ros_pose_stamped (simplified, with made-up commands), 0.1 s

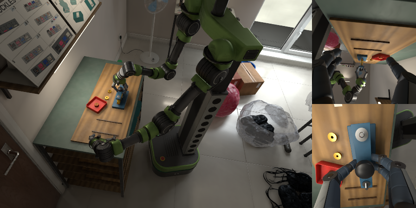R 526 -100 997, -4 -2 -100, -96 28 3, 26, tips 0 -21 145, 12 22 146, -12 22 146. L 645 282 1004, -22 -68 -70, 95 -30 0, 107, tips 0 63 145, 12 -61 146, -12 -61 147. Base. Camera 558 919 2082, -19 -62 -76, -98 17 11
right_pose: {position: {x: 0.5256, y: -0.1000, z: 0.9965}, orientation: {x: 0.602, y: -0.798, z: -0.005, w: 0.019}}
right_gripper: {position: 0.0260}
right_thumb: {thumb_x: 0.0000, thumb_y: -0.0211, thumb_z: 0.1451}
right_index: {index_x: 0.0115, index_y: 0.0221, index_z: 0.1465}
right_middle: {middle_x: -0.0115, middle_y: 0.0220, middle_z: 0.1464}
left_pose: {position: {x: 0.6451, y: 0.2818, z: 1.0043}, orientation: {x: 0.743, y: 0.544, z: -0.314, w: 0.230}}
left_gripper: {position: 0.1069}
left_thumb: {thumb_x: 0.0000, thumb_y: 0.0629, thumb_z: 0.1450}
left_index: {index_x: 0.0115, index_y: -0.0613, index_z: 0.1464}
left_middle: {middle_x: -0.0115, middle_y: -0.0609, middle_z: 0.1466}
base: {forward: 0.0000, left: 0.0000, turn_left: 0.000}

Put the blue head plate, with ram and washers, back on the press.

right_pose: {position: {x: 0.5255, y: -0.0998, z: 0.9950}, orientation: {x: 0.602, y: -0.798, z: -0.005, w: 0.019}}
right_gripper: {position: 0.0109}
right_thumb: {thumb_x: 0.0000, thumb_y: 0.0005, thumb_z: 0.1368}
right_index: {index_x: 0.0115, index_y: 0.0026, index_z: 0.1395}
right_middle: {middle_x: -0.0115, middle_y: 0.0024, middle_z: 0.1395}
left_pose: {position: {x: 0.6448, y: 0.2817, z: 1.0046}, orientation: {x: 0.743, y: 0.544, z: -0.313, w: 0.230}}
left_gripper: {position: 0.1070}
left_thumb: {thumb_x: 0.0000, thumb_y: 0.0636, thumb_z: 0.1448}
left_index: {index_x: 0.0115, index_y: -0.0610, index_z: 0.1464}
left_middle: {middle_x: -0.0115, middle_y: -0.0608, middle_z: 0.1467}
base: {forward: -0.0001, left: -0.0001, turn_left: 0.000}
